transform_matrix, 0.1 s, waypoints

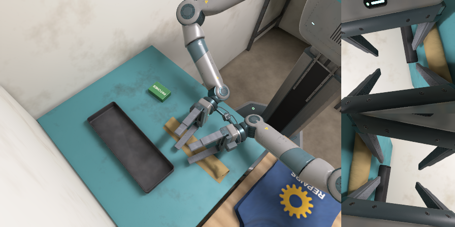R 698 -10 98, 94 35 -5, 5 2 100, 126. L 686 62 99, 99 -9 -5, -5 1 -100, 126. Base. Camera 908 284 899, -26 -44 -86, -87 50 1
right matrix: -0.349 0.047 0.936 0.698 0.937 0.019 0.348 -0.010 -0.001 0.999 -0.051 0.098; gripper: 0.126
left matrix: -0.094 -0.048 0.994 0.686 -0.996 0.009 -0.094 0.062 -0.004 -0.999 -0.049 0.099; gripper: 0.126
base: 0.000 0.000 0.000

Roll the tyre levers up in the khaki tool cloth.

right matrix: -0.350 0.056 0.935 0.734 0.937 0.023 0.349 -0.002 -0.002 0.998 -0.061 0.095; gripper: 0.128
left matrix: -0.095 -0.058 0.994 0.723 -0.996 0.008 -0.094 0.071 -0.003 -0.998 -0.059 0.092; gripper: 0.128
